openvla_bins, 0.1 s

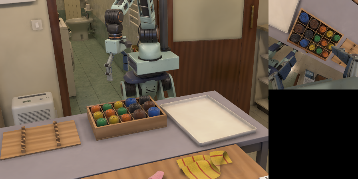R -76 -68 1638, 5 92 39, -48 36 -80, 138. Base. Camera 801, -5 -92 -39

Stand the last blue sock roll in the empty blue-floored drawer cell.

done
